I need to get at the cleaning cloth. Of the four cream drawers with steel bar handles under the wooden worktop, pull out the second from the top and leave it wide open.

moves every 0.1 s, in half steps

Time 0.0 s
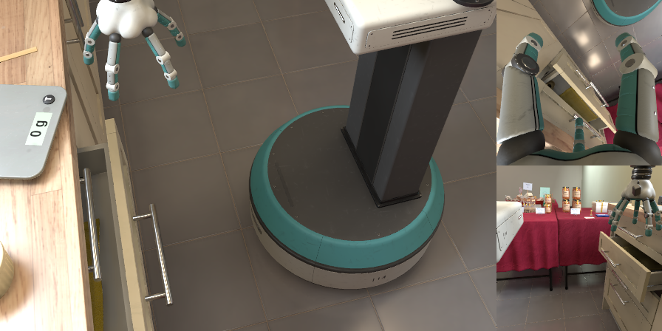C554 R444688444500600500526500403158t500410647i585472647m553573647r447573647l415472647e517566484

R501498502
R504502499498502501500t500504500i496501500m498497500r502497500l504501500
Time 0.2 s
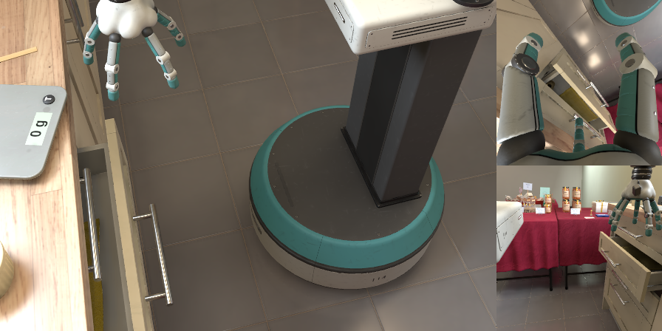C554 R444688444500600500526500403158t500410647i585472647m553573647r447573647l415472647e517566484

R507508495496506501500t500507500i493502500m496494500r504494500l507502500
R512514487491512504500t500510500i491503500m494492500r506492500l509503500
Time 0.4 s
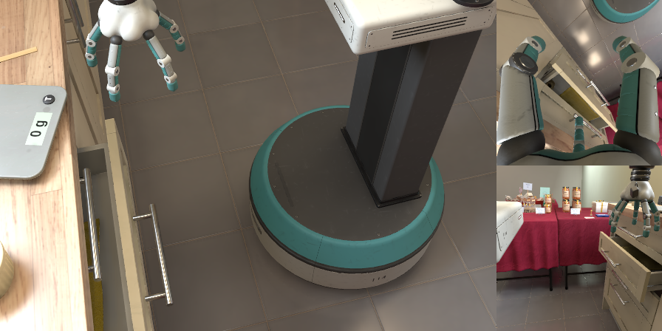C554 R444689443499600498523498403152t500416647i580474647m550568647r450568647l420474647e517566484

R518524475487518505500t500510500i491503500m494492500r506492500l509503500
R521532468483524507500t500509500i490503500m494492500r506492500l510503500
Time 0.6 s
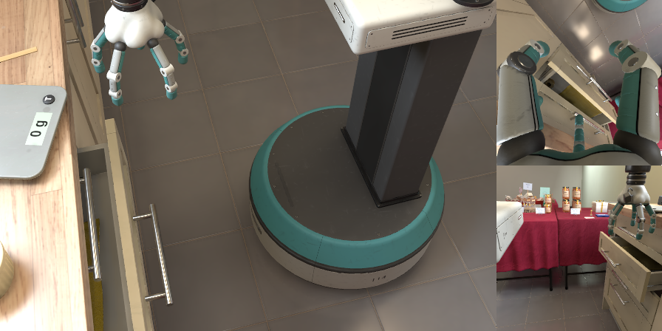C554 R446693439497600493516494401139t500423647i574476647m546563647r454563647l426476647e517566484

R523536461481528506500t500506500i490504500m494492500r506492500l510504500
R525538460481530506500t500505500i490504500m494491500r506491500l510504500
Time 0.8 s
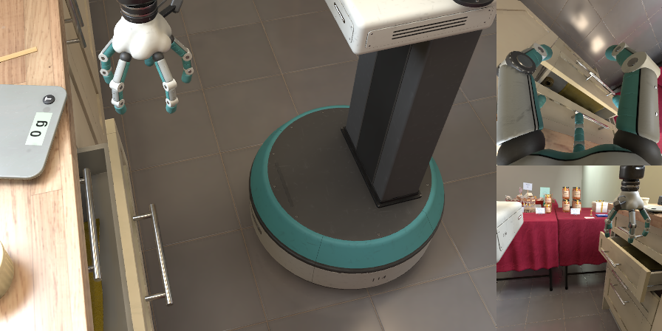C554 R448696436494599488508488401131t500426647i569477647m543559647r457559647l431477647e518566483

R525540460483530505500t500505500i490503500m494491500r506491500l510503500
R527540459483530507500t500506500i490503500m494491500r506491500l510503500
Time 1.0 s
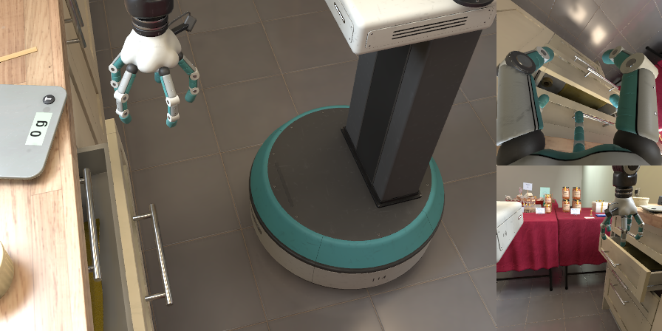C554 R451702430490598481494481402117t500430647i562480647m538552647r462552647l438480647e517567481

R526540457483530507500t500507500i489503500m493491500r507491500l511503500
R526540457483532507500t500508500i489503500m493491500r507491500l511503500
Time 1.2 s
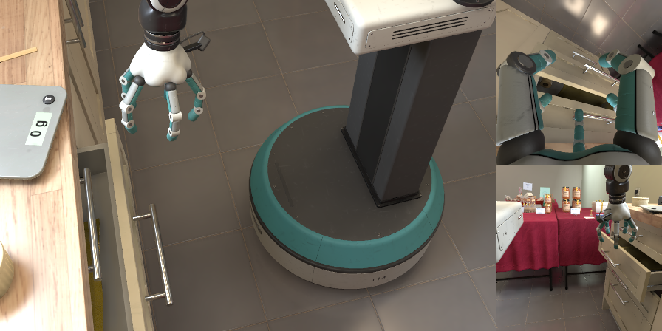C554 R453705426486597478486476404109t500433647i557481647m536549647r464549647l443481647e517568479

R526542457483532507500t500509500i489504500m493491500r507491500l511504500
R526542457483530507500t500509500i489504500m493491500r507491500l511504500
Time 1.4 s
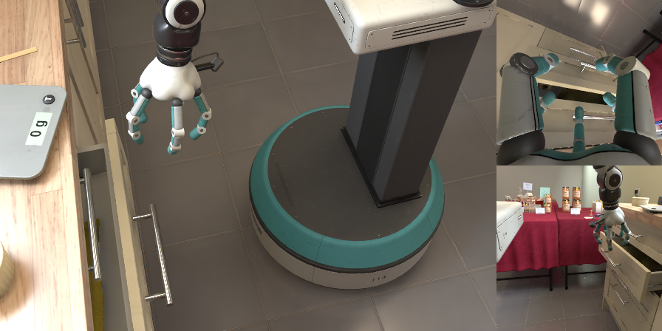C554 R456711420479594474472468409093t500440647i549484647m530542647r470542647l451484647e517569475

R525544455486530508500t500509500i489504500m493491500r507491500l511504500
R525542455487532510500t500509500i489504500m493490500r507490500l511504500
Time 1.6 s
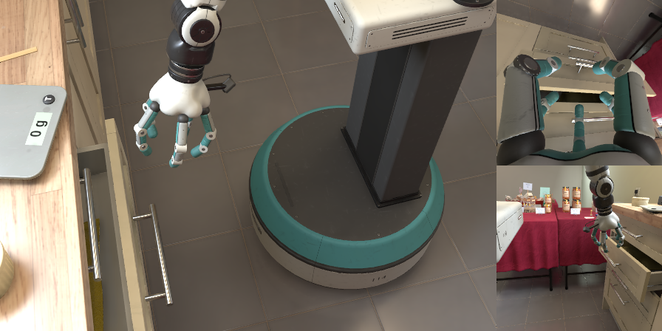C554 R459716414473592472463463415080t500446647i543486647m526537647r474537647l457486647e516572471

R526542453485532510500t500509500i489503500m493491500r507491500l511503500
R526542453485530510500t500510500i494502500m497495500r503495500l506502500
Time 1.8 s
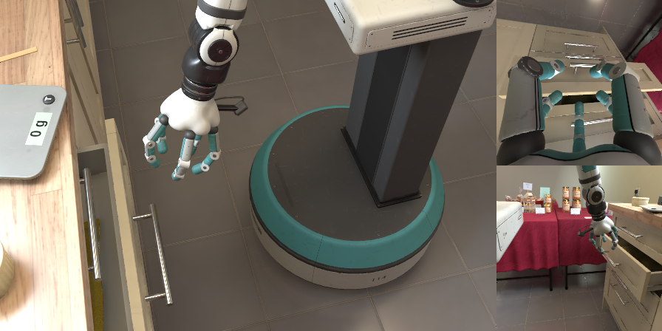C554 R461721409466589470455457422068t500451647i536488647m522531647r478531647l464488647e516575466

R524544454486530512500t500511499i496501499m498496499r502496499l504501499
R523542454486528514500t500511499
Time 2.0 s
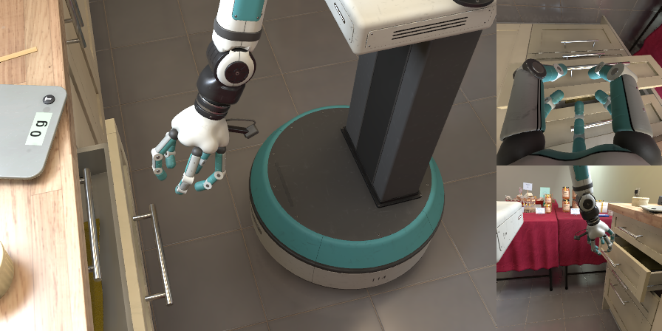C554 R464726404459586470448451430061t500458647i535489647m522529647r478529647l465489647e516579459

R521542455485528517500t500504499i492503498m495493498r505493498l508503498
R520540458485528517500t500513495i479507491m487482491r514482491l521507491
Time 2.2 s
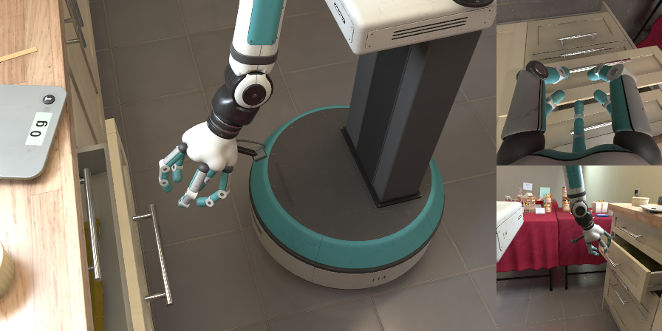C554 R465731399450581470445444439052t500462646i531490646m519526646r481526646l469490646e517584452

R520540459483526517500t500502500i501500500m500501500r500501500l499500500
R517538461484524519500t500503500i499500500m499499500r501499500l501500500
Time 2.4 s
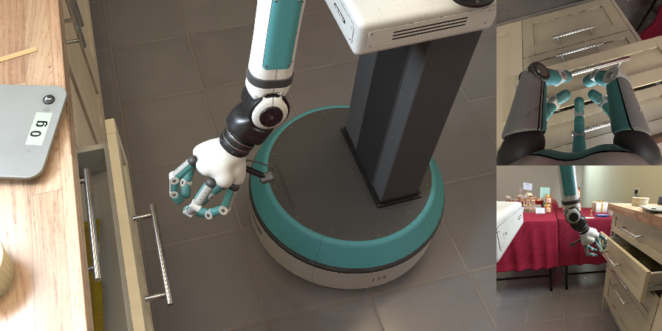C554 R467735394442576471443437448041t500467645i525492643m516521643r485521643l475492643e519589445

R514538464482524520500t500497503i512496505m507510505r493510505l488496505
R511534468482524520500m504506502r496506502
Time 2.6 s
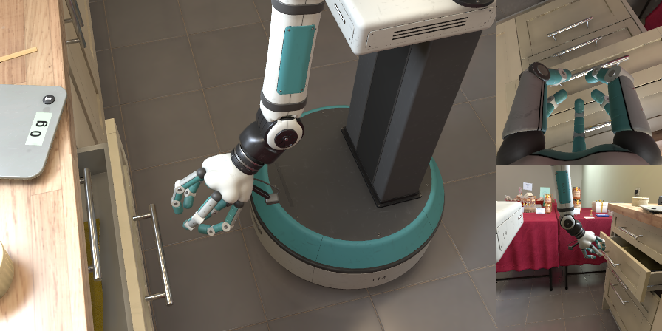C554 R468739390434570472444429457048t500465646i530490646m518525646r482525646l470490646e522596438

R510532470482524520500
R505528474480522521500i502499500l498499500
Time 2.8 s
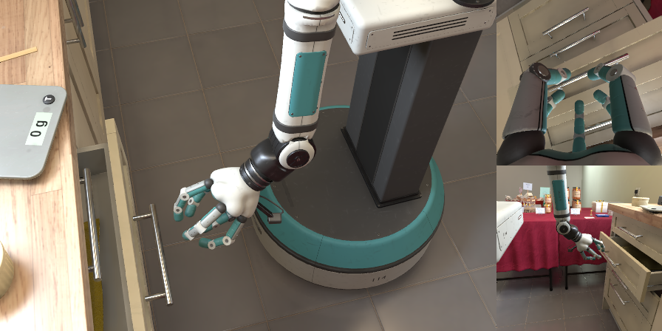C554 R469743387427563474446423467054t500465647i533489647m520528646r480528646l467489647e524603432

R502524478480520521500
R500520483482518520500
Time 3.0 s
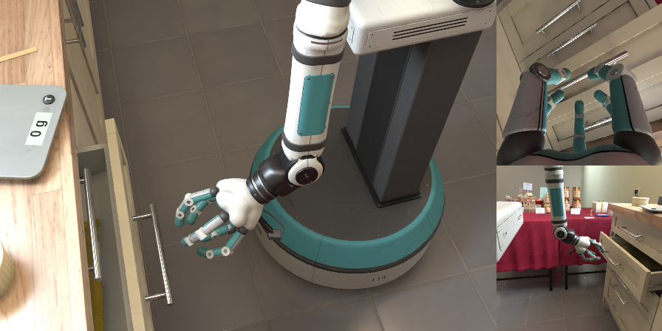C554 R468745385420555475450417477054t500465647i533489646m521529646r480529646l467489646e527611428

R496514491483516517500
R496508495488512513500
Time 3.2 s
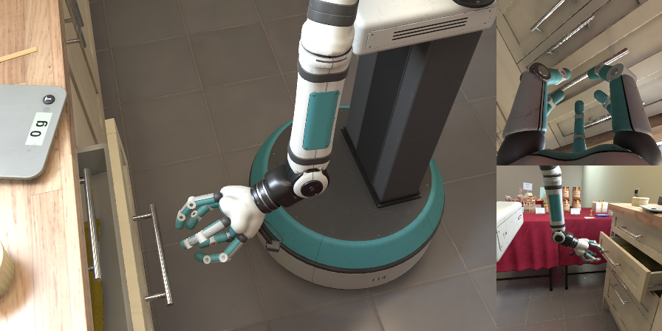C554 R468746384417550477453413483054t500465647i533489646m521529646r480529646l467489646e528617425

R495504498492508507500
R497502499495506504500
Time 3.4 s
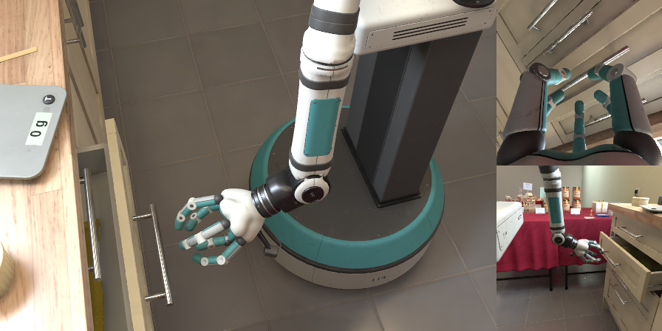C554 R467747383414546478455411488054t500465647i533489646m521529646r480529646l467489646e529619424

hold
hold
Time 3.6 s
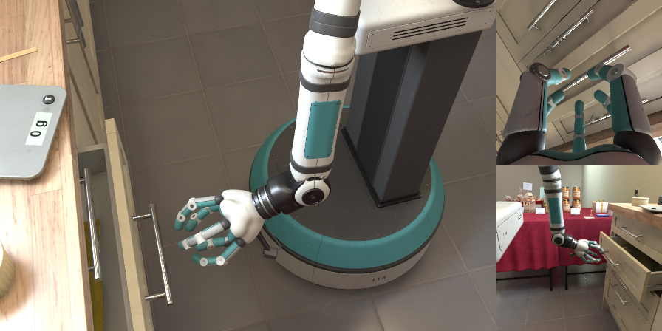C554 R467747383414546479456411489054t500465647i533489646m521529646r480529646l467489646e529620423

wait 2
R501496502
R501494504
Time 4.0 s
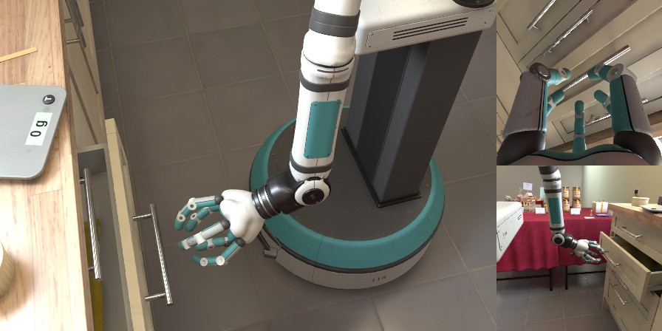C554 R467747383414546479456411489054t500465647i533489646m521529646r480529646l467489646e529620423

hold
hold
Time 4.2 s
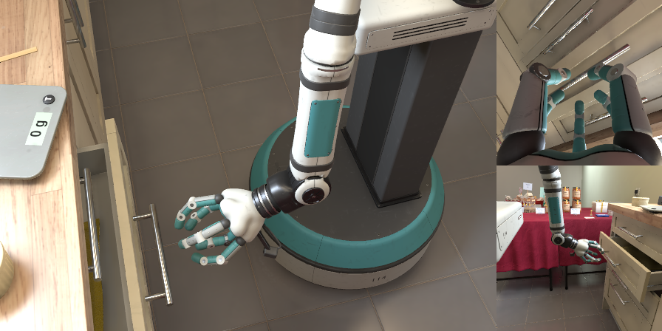C554 R467747384414546479456411489054t500465647i533489646m521529646r480529646l467489646e529620423

R498500501
R489504500
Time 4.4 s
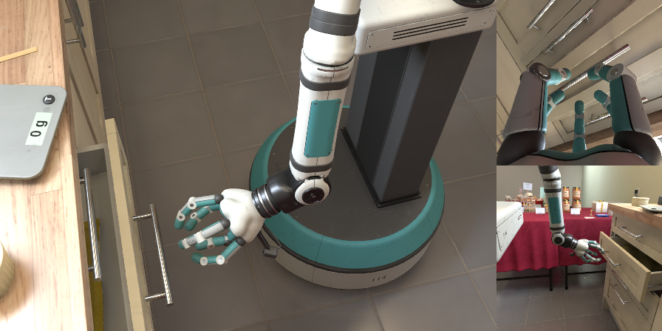C554 R467747383414546479456411489054t500465647i533489646m521529646r480529646l467489646e529620423

R478510498
R468514496
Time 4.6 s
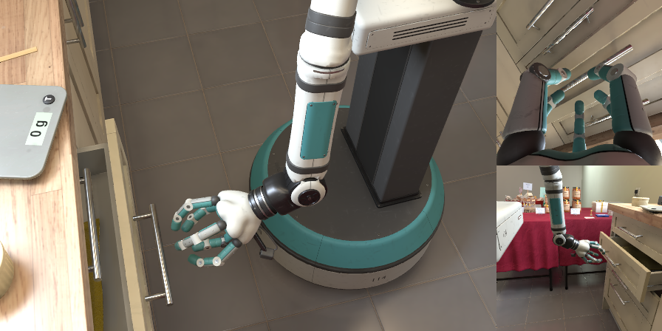C554 R464748383414546479456411489054t500465647i533489646m521529646r480529646l467489646e527621424

R461518494
R458520493
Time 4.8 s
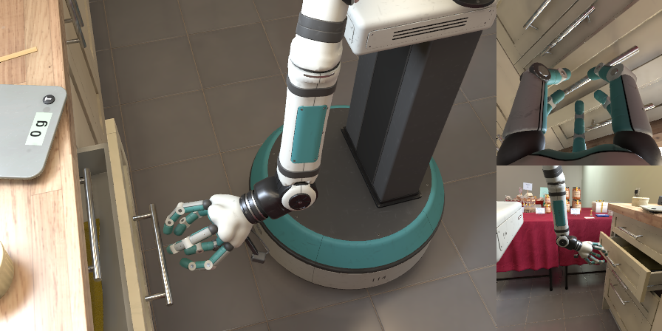C554 R460750382414546479456411489054t500465647i533489646m521529646r480529646l467489646e525624424

R461518494t500502500i499501500m499499500r500499500l501501500
R468514496t500506500i496502500m498496500r502496500l504502500
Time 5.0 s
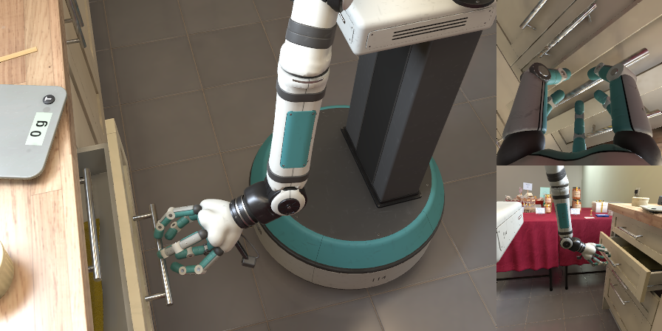C554 R456753381414546479456411489054t500465647i533489646m521529646r479529646l467489646e522627424

R473510496
R481508497500498500500t500506500i496501500m498496500r503497500l504501500
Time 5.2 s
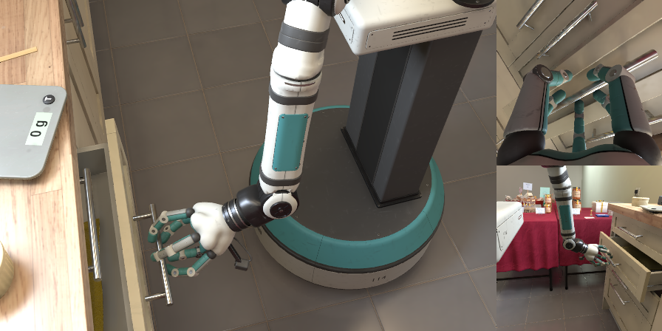C554 R452754381414546479456411489047t500470647i531490646m519526646r481526646l469490646e520629425

R488504498t500506500i495501500m497497500r503497500l505501500
R494502500t500506500m497497500r503497500
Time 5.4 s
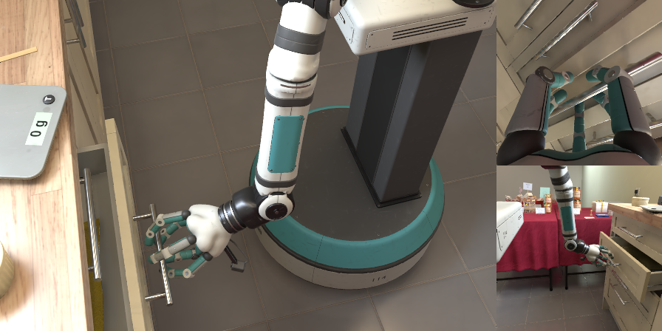C554 R451755380414546478456411488042t500473647i529491646m518524646r482525646l471491646e519630425

R496500501t500506500i495501500m497497500r502496500l504501500
R498500501t500506500i495502500m497496500r502496500l505502500
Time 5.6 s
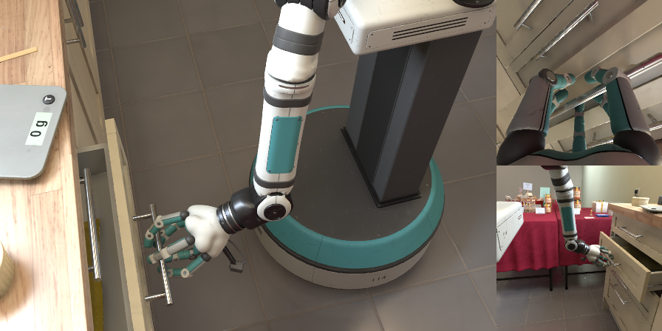C554 R450755380414546478456411488036t500477647i526491647m516523646r484523646l474491646e518630425

R498498501t500506500r503496500
Rt500506500i495502500m497496500r503496500l505502500
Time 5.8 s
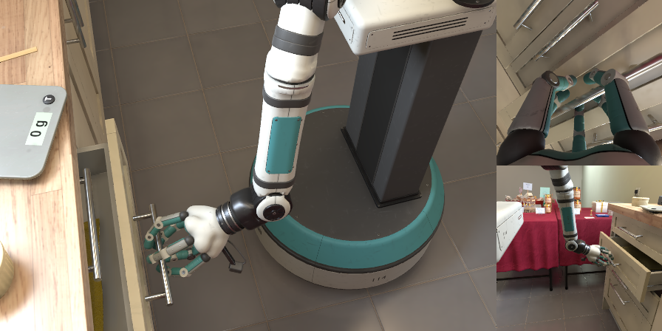C554 R450755380414546478456411488031t500480647i523492647m515520646r485520646l476492647e518631425

Rt500506500i495502500m497496500r503496500l505502500
Rt500506500i495501500m497496500r503496500l505501500
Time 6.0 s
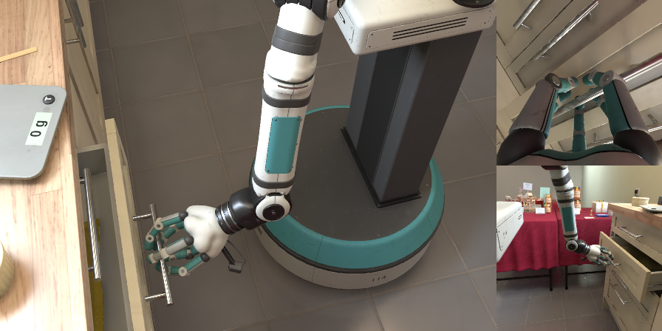C554 R450755380414546478456411488024t500484647i521493647m513518647r487518647l479493647e518630425

Rt500506500i495502500m497496500r503496500l505501500
Rt500506500i495502500m497496500r503496500l505502500
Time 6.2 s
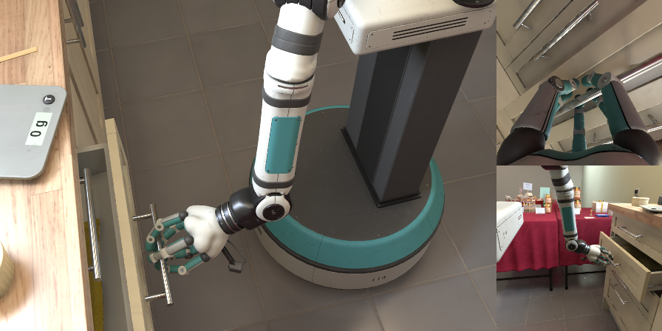C554 R450755380414546478456411488018t500488647i518494647m512516647r488516647l482494647e518630425

Rt500506499i495502500m497496500r503496500l505502500
R503498503t500506500i495502500m497496500r503496500l505502500
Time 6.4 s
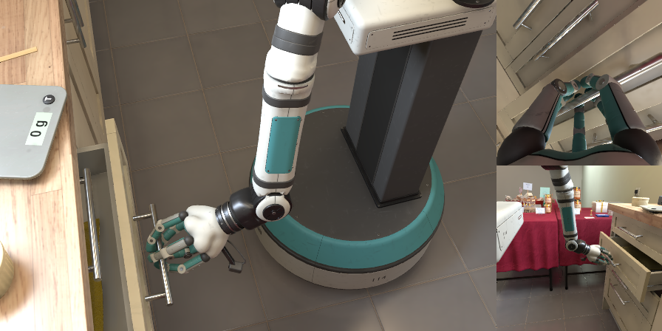C554 R450755380414546478456411488012t500491647i515495647m510514647r490514647l485495647e518630425

R512498504t500505500i494502500m497496500r503496500l506502500
R525498507i494501499m500499499r501499499l506502499
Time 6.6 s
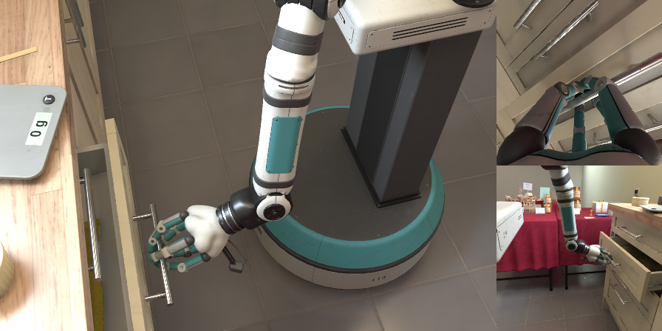C554 R451755380414546478456411489010t500494648i513497648m509514648r490514648l486496648e519630425

R544498513t500502499i493501499l507502499
R563498518i491502501m500498498r501498498l509502500
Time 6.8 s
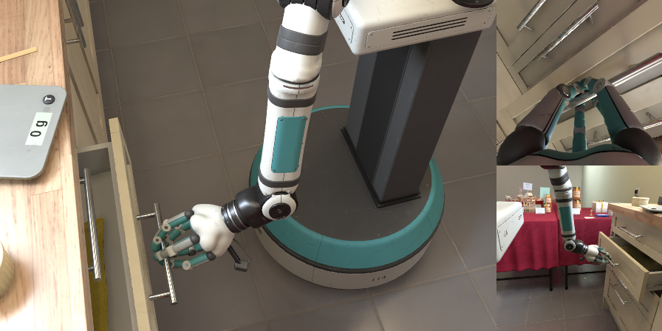C554 R454755381414546478456411489012t500495648i512497648m510515648r491515648l488497648e521629424

R582498523499502498500i491502501l509502501
R594498525500502496500t500505498i491501496m497493497r503493497l509501497
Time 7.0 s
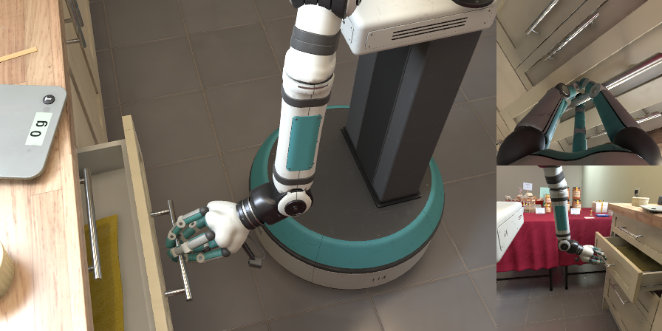C554 R462755383414546478455411489013t500494648i511498652m510516648r490516648l489498651e525628423

R604498527502502495500t500507497i492501492m496492496r504492496l508501493
R611498529502504495500t500506497r504492496l507500492
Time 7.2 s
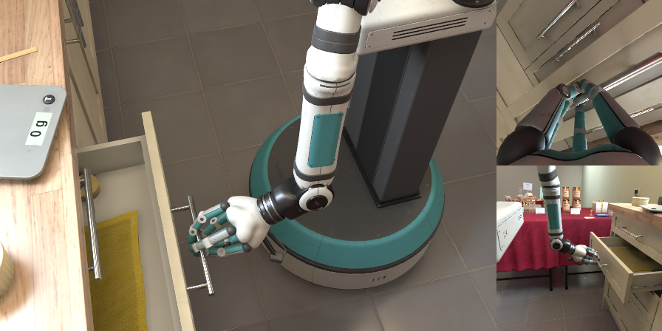C554 R473755385415548479453412489011t500496647i511499650m509515648r491515648l489499650e532626421

R613498530501506493500i493500494
R613498530501504493500i493500495l507499495
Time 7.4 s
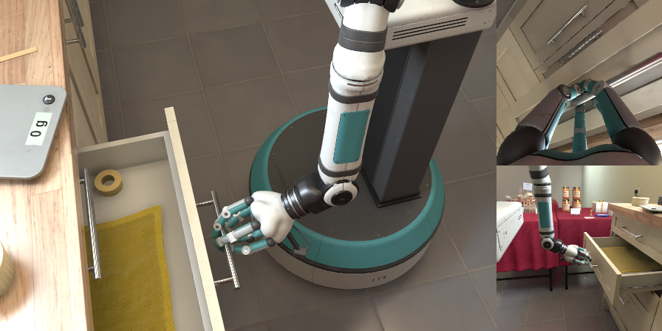C554 R484755388416550481451414489008t500497647i511500648m509514647r491515647l489500648e540623420

R613498530501504493500
R613498530503506490500i493500496l507500496
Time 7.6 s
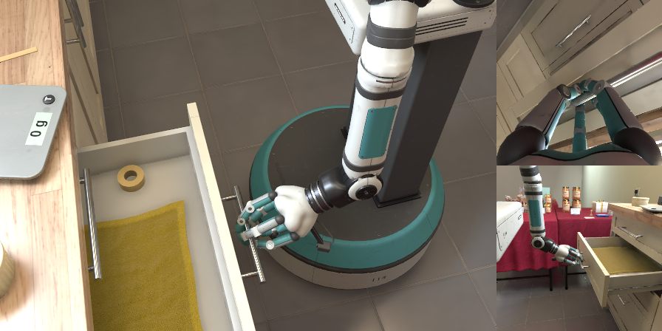C554 R493755391417552482449415489008t500497646i511500648m509514647r492515647l488500648e549622419

R613498530503506490500
R613498530503506490500t500502498i494500497l506499497
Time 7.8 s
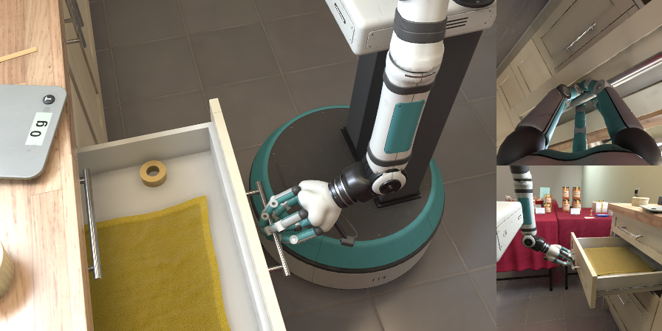C554 R505755394418555484446417489008t500497646i512500648m508514647r492515647l488500648e558619420

R613498530501506491500
R611498531501504491500
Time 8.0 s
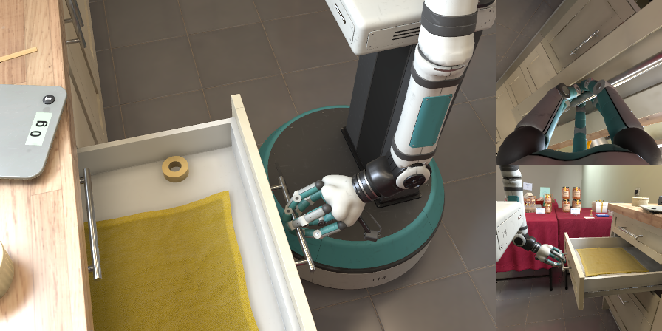C554 R520755397420558486442419490008t500497646i512500648m508514647r493515647l488500648e568618421

R609498530501504493500
R604498527502504495500
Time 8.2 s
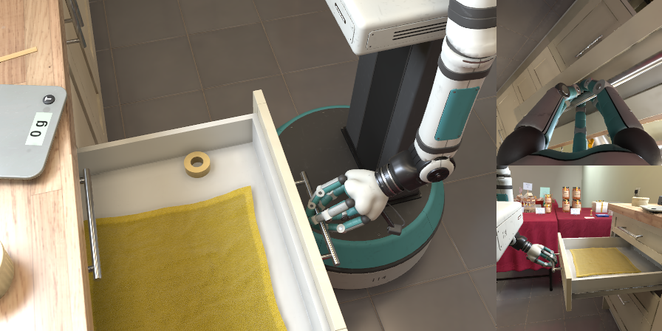C554 R531755400421561487440420490008t500497646i512499648m508514647r493515647l488500648e577617424

R594500525500504496500
R582500523500502496500
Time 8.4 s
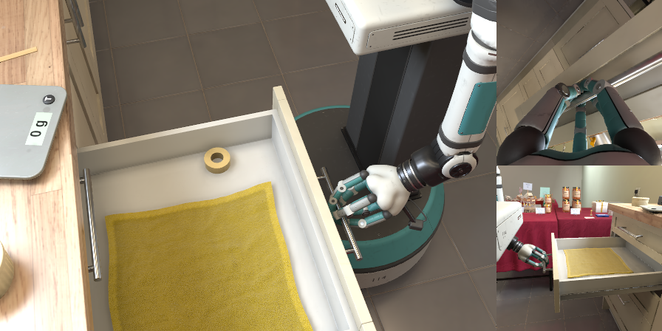C554 R542755403422562488439421491007t500497646i512499648m508513647r493515647l488500647e585616426

R568498520i495501497l506500497
R554498515499502498500l505500497
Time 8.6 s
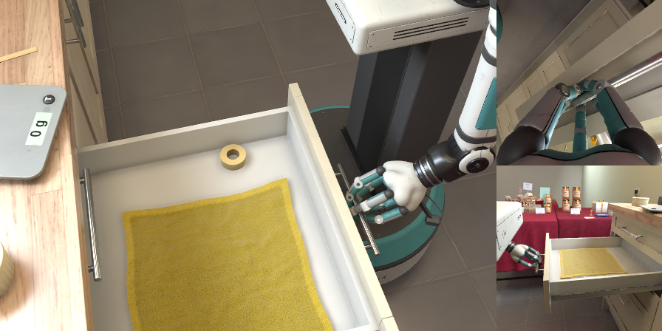C554 R548755405423562488438422490007t500497646i512499648m508513646r493515647l488500647e590616429

R536498509
R522498506
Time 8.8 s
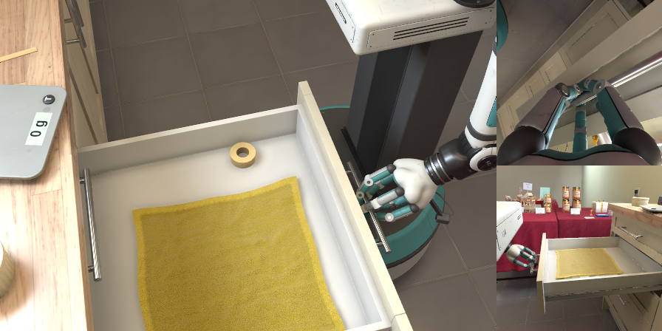C554 R554755406423563489438422491006t500497646i512499648m508513646r493514647l488500647e593616430

hold
hold
